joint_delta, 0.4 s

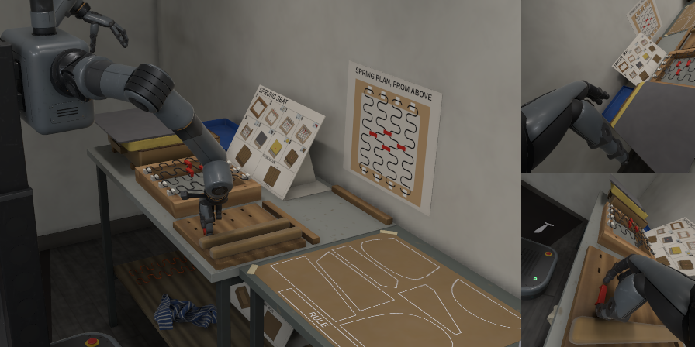R joints 26 100 -70 116 138 -25 -88, 344 -362 26, 0 1 -100, 40 91 0, 26, tips 17 17 124, 26 75 125, 6 44 75, -13 40 67. L joints -5 54 48 117 88 -95 -22, 431 489 374, 16 -7 -98, -86 49 -18, 96, tips 17 13 122, 29 -106 123, 6 -107 125, -18 -107 121. Torso joints 740. Base. Camera -582 -1996 960, 52 77 -38, 83 -56 1

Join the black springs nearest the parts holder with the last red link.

R495488499490498504495501t500500500i500500500m500500500r500500500 L500500500501500500501500t500500500 B500500500
